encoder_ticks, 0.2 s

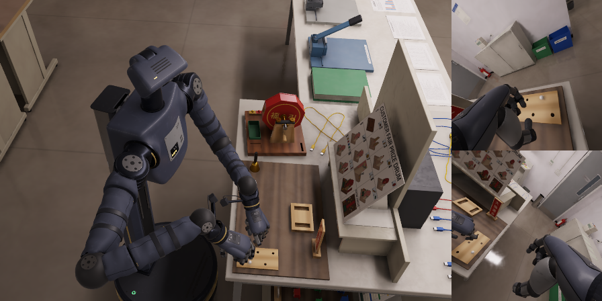R joints 73 82 -67 131 71 -66 37, 449 -293 324, 0 0 -100, 97 25 0, 46, tips 15 5 125, 15 88 125, 6 44 74, -10 40 66, -21 39 59. L joints 21 9 -49 101 20 -69 8, 449 -72 82, 0 -5 -100, -69 73 -4, 13, tips 17 -27 106, 17 -67 107, 7 -44 74, -10 -40 66, -22 -40 59. Torso joints 755. Base. Camera 620 -974 1535, -21 66 -73, 95 32 2
2879,2984,1287,3535,2859,1299,2468,46,15,5,125,15,88,125,6,44,74,-10,40,66,-21,39,59,2292,2149,1487,3202,2272,1262,2134,13,17,-27,106,17,-67,107,7,-44,74,-10,-40,66,-22,-40,59,755,0,0,2048

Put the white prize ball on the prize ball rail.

2878,2985,1286,3535,2859,1301,2468,46,15,5,125,15,88,125,6,44,74,-10,40,66,-21,39,59,2350,2082,1445,3085,2300,1287,2078,13,17,-27,106,17,-67,107,6,-44,73,-10,-40,65,-21,-40,59,756,0,0,2048
